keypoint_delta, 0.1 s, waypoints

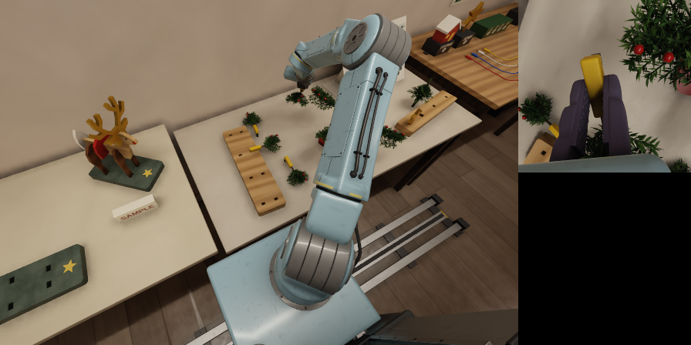R 183 592 806, 20 86 47, 92 0 -40, 13. Base. Camera 808, 0 83 55, 100 0 0

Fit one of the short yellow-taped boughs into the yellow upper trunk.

R522457481552506461520506455 B500500500
